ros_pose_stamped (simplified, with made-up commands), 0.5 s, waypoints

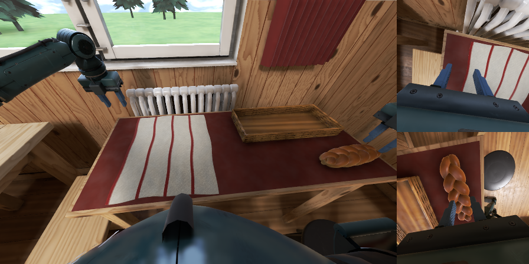R 328 -605 105, -1 0 -100, -100 -8 1, 34. L 597 268 145, 19 0 -98, -3 -100 0, 51. Base. Head -6 44. Camera 111 -9 426, 72 -7 -69, -10 -99 0
right_pose: {position: {x: 0.3282, y: -0.6054, z: 0.1054}, orientation: {x: 0.736, y: -0.677, z: -0.004, w: 0.003}}
right_gripper: {position: 0.0343}
left_pose: {position: {x: 0.5969, y: 0.2680, z: 0.1454}, orientation: {x: 0.995, y: -0.014, z: 0.097, w: 0.000}}
left_gripper: {position: 0.0506}
base: {forward: 0.0000, left: 0.0000, turn_left: 0.000}
head: {pan: -0.104, tilt: 0.768}

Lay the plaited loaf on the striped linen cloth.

right_pose: {position: {x: 0.3286, y: -0.6058, z: 0.0824}, orientation: {x: 0.736, y: -0.677, z: -0.004, w: 0.003}}
right_gripper: {position: 0.0968}
left_pose: {position: {x: 0.5969, y: 0.2680, z: 0.1453}, orientation: {x: 0.995, y: -0.014, z: 0.097, w: 0.000}}
base: {forward: -0.0001, left: 0.0000, turn_left: 0.000}
